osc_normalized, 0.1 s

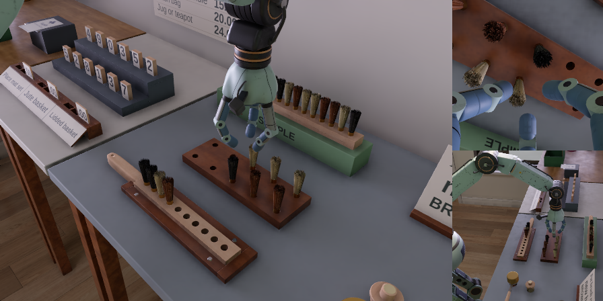R 554 -171 96, -1 1 -100, 43 90 0, 34, tips 0 -25 147, 22 12 146, -21 12 147. Base. Camera -11 -342 507, 75 28 -60, 36 -93 1

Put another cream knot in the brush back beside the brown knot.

[0.024, -0.017, -0.004, 0.000, 0.000, 0.000, 0.53, 0.000, 0.000, 0.000, 0.000, 0.000, 0.000, 0.000, 0.000, 0.000, 0.000, 0.000, 0.000]
